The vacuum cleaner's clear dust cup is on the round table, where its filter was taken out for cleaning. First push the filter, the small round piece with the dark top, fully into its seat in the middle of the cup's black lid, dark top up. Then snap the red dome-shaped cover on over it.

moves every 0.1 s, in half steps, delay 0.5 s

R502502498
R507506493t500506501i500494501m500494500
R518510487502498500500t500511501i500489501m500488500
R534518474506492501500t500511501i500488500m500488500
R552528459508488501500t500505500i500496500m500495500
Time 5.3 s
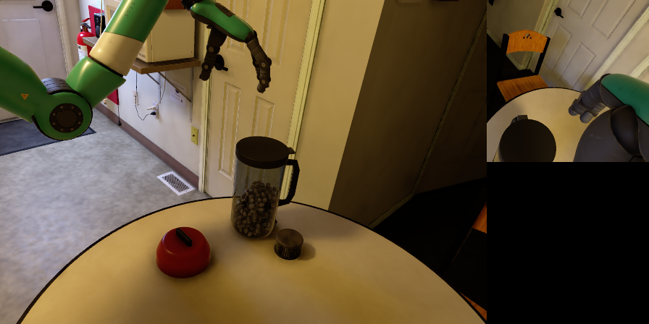C530 R500562448508600503593494464119t521486652i530630654m506630655

R569536447512486500500
R580540441514484500500t500507501i500496501m500497500
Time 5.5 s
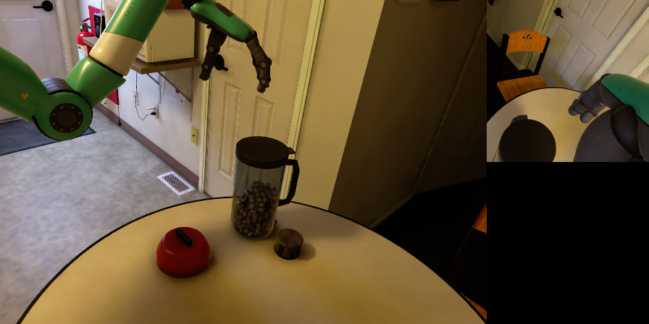C530 R500563448508600503593494464119t521488652i530627654m506629654

R583542436516480499500t500502500i500497500m500497500
R583544434518480499500t500505500i500498500m500498500
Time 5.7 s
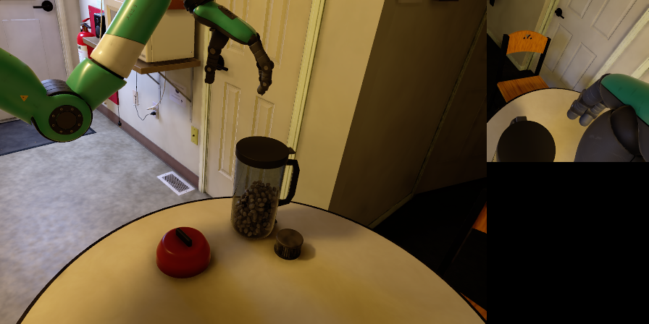C530 R502564447508600505594494465105t522495653i530620655m506621655

R583548436518480499500t500511500i500495500m500497500
R581554439518478499500t500498500i500501500m500499500
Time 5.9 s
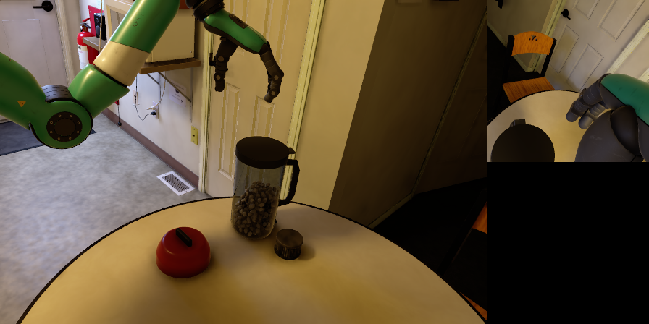C530 R511568441507599510596496471099t522498653i530618655m506618655

R576564445518478499500
R569578453518480499500m500501500
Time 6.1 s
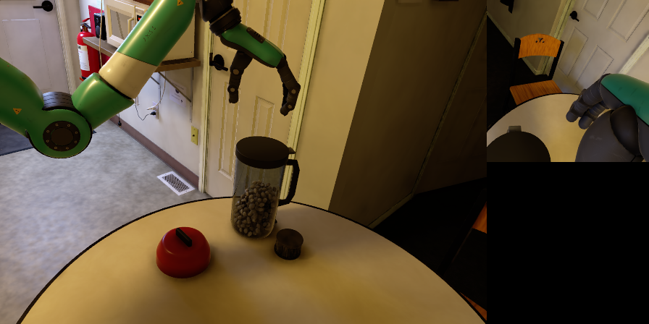C530 R520572434505599515598498478093t522502654i530614655m506616654

R557592465516482498500
R543600477516482498500
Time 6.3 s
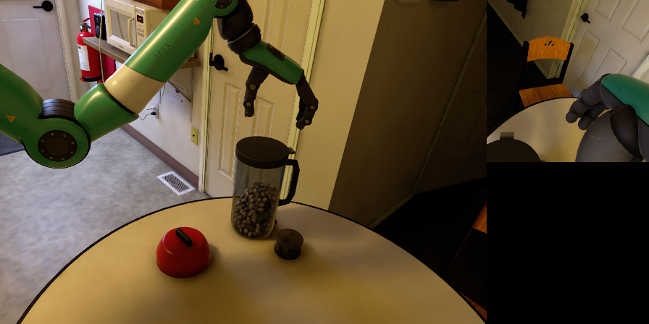C530 R528577428503598522599500486088t522506654i530613655m506615654

R529608491516484498500
R518612501512486498500
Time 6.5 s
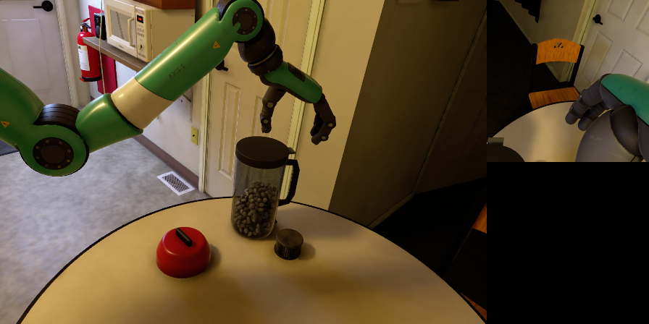C530 R535582423501596527600501492089t521505654i530614655m506614654

R507612509508490499500
R502612514
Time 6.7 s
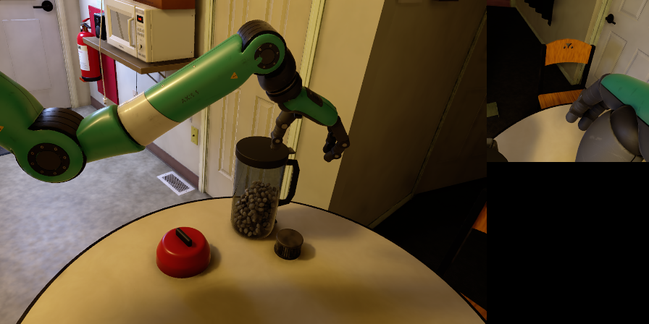C530 R543593419498594534600501502094t521501654i530615655m506615654

R499610516
R499606518
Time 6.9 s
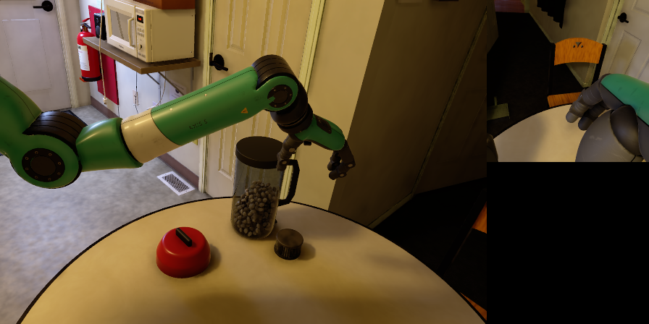C530 R546604418496592539600501509094t521501654i530615655m506615654

R499594516
R500578514
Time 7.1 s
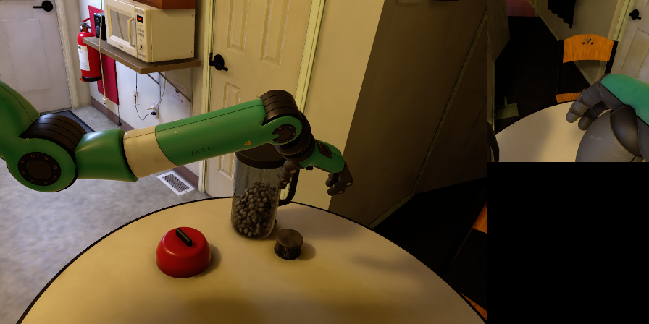C530 R547616419494591541599501513094t521501654i530615655m506615654

R500558510
R501540506
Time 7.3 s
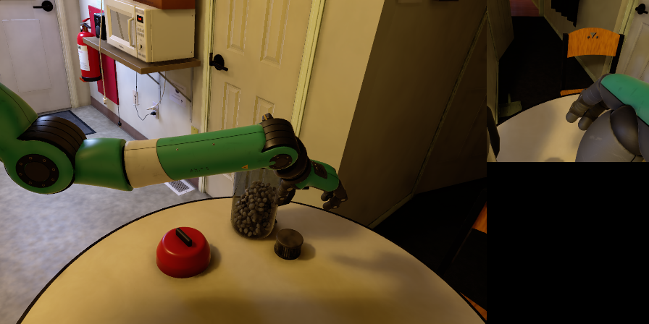C530 R547625420494591542599501513094t521501654i530615655m506615654

R500522502
R502510500
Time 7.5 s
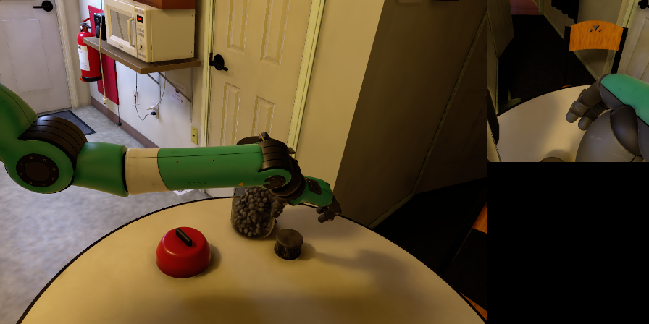C530 R546638423494591542599501513094t521501654i530615655m506615654

hold
hold
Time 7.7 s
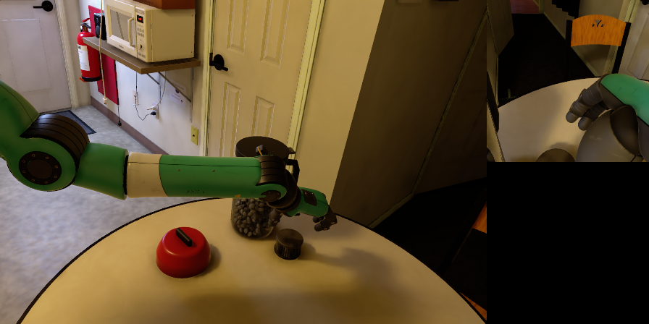C530 R546644424494591542599500513094t521501654i530615655m506615654

hold
hold
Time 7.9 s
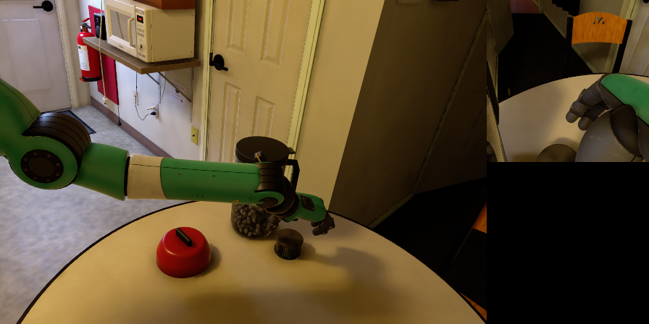C530 R546647424494591542599500513094t521501654i530615655m506615654

hold
R504506497
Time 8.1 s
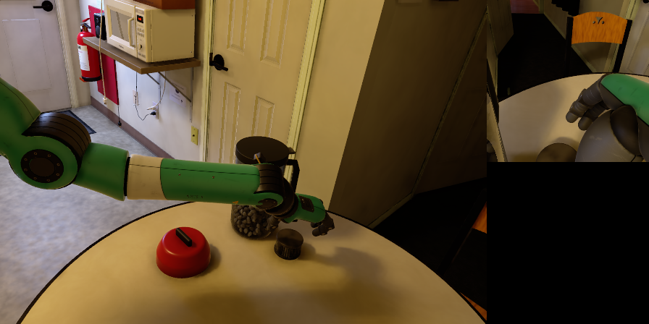C530 R546647424494591542599500513094t521501654i530615655m506615654

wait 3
R503512504t500502500i500499500m500497500
R501522508t500503500i500497500m500495500
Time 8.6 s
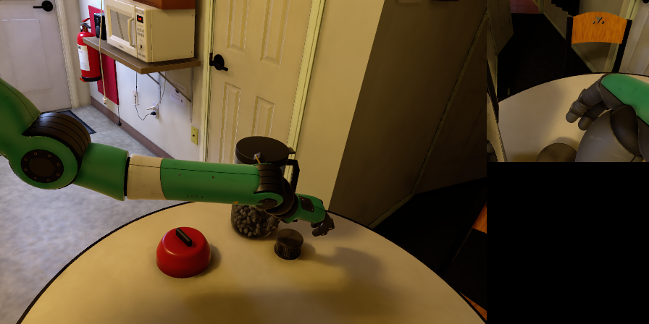C530 R546647424494591542599500513094t521501654i530615655m506615654

R500536512t500503500m500495500
R500546512t500503500i500497500
R501548508t500503500i500497500m500498500
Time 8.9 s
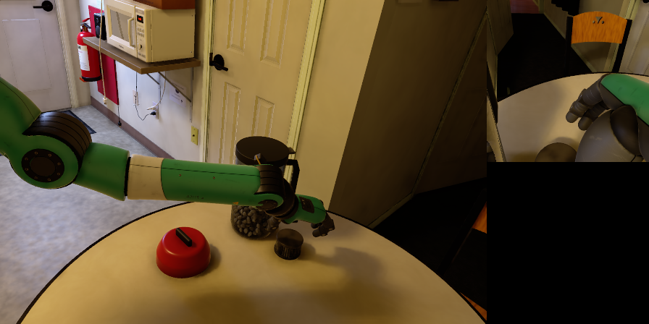C530 R546647424495591542599500513094t521501654i530615655m506615654

R502540502t500503500i500497500
R504528499t500501500i500501500
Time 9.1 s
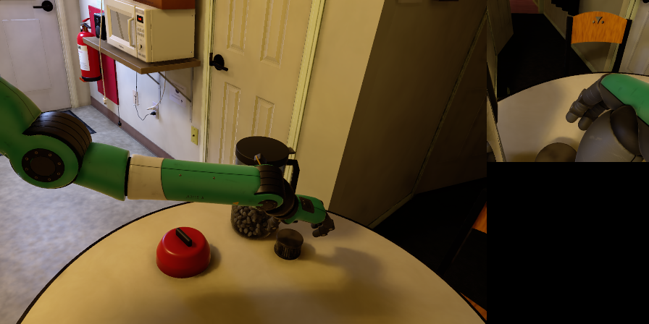C530 R546649425494591542599500513092t522502654i530615655m506613654

R504520499t500508500i500496500m500496500
Rt499500500i500501500m500499500
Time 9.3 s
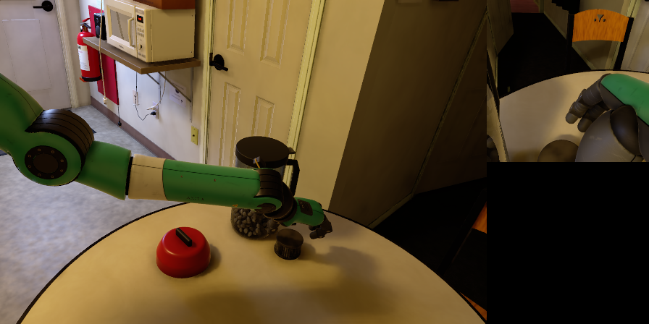C530 R546651426494591542599500513088t522503654i530613655m506611654

Rt500507500i500496500m500498500
Rt500498500i500500499m500502500
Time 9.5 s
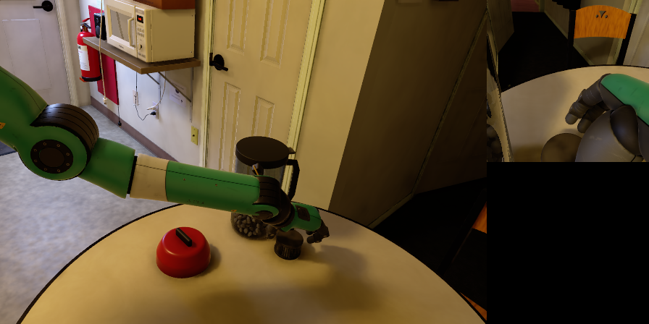C530 R546656427494591542599500513085t522505654i530611655m506609655

hold
Ri500501500
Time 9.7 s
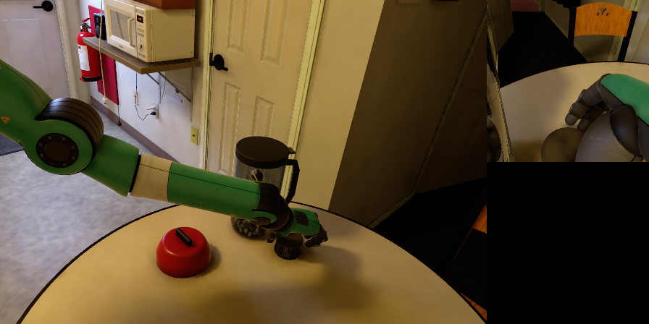C530 R546660427494591542599500513083t522506654i530611655m506609655

hold
R504506499
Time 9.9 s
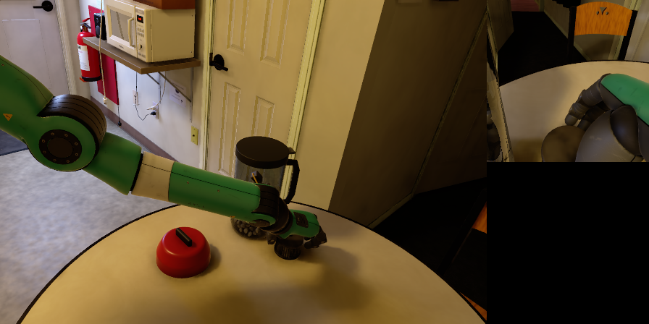C530 R546660427495591542599500513076t521511654i530608655m506607655

hold
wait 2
R504506499t500504500i500495500m500494500
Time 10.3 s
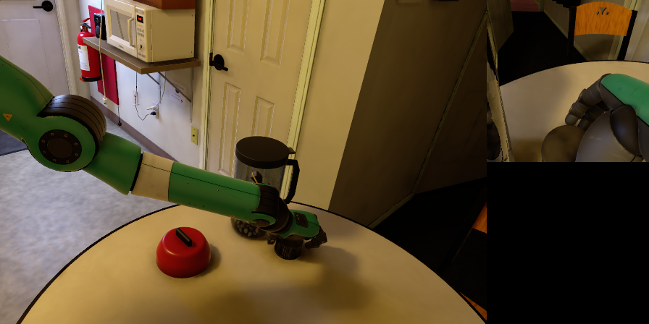C530 R546660427495591542599500513080t521508654i530609655m506608655

R504508499t500510500i500489500m500489500
Rt500510500i500489500m500488500
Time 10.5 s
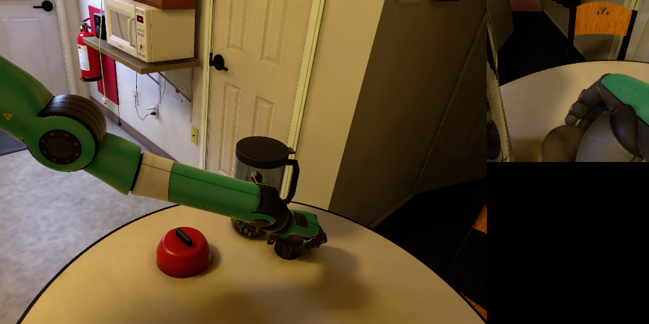C530 R546660427495591542599500513080t521508654i530609655m506608655

R504506499t500509500i500488500m500489500
Rt500501500i500500499m500501500
R504506499t500506499i500500499m500501499
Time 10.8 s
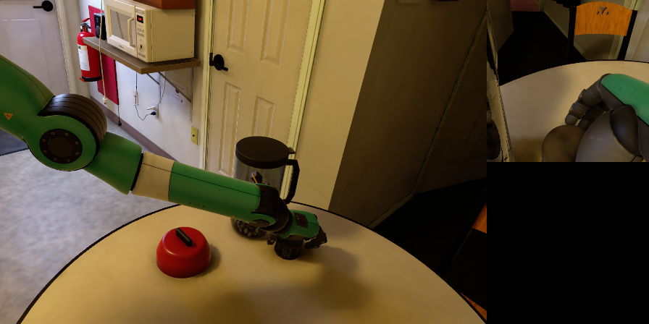C530 R546660427495591542599500513080t521508654i530608655m506608655

Rt500510499i500498500m500500499
Ri500496500m500498499
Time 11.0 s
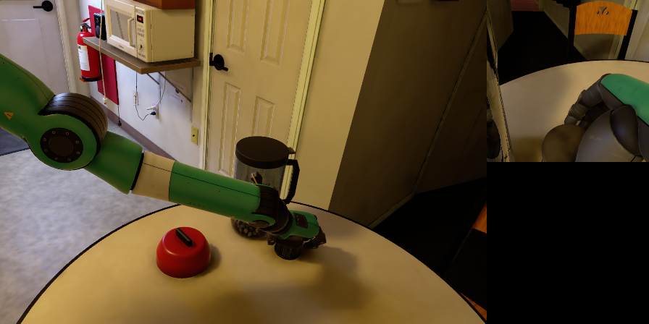C530 R546661427494591542599500513067t521513654i530601655m506601655

Rt500509500i500492500m500494500
hold
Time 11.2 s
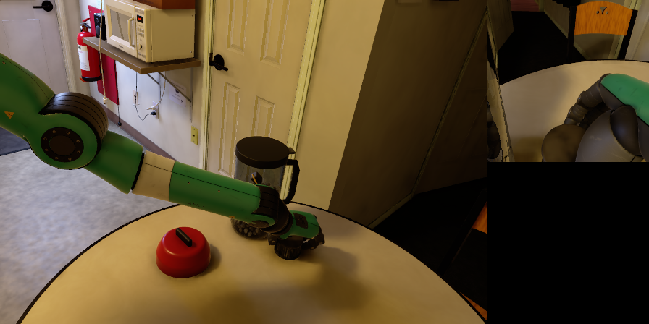C530 R546661427495591542599500513066t522512654i530599655m506599655

hold
R506494499i500495499m500496499
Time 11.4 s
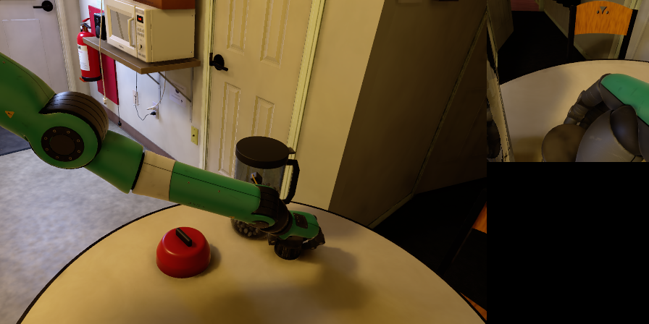C530 R546661427494591542599500513067t522514653i530601654m506601654

R506476497t500509499m500497499
R506450497
R506430497i499496500
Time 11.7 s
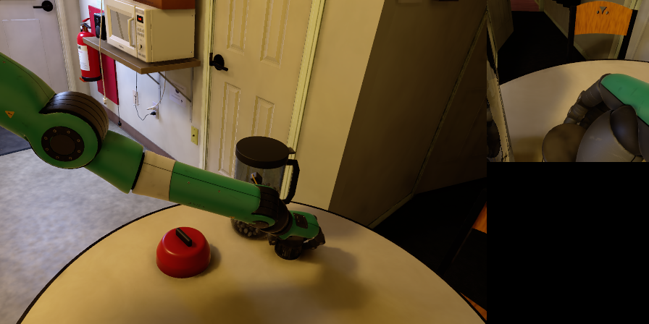C530 R546661427495591542599500513066t522514653i530600655m506600655

R505410495
R505400493t500508500
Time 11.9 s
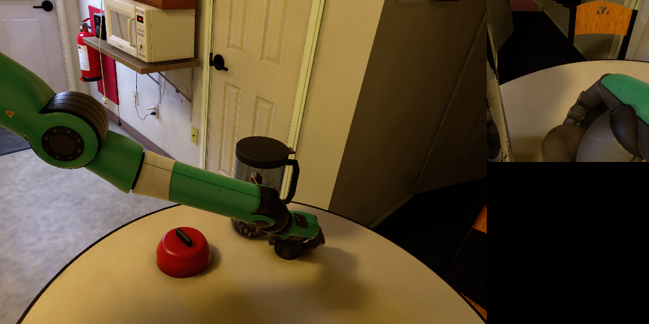C530 R546660427495591542599500513066t521513654i530599655m506599655

R507394495
R508396497
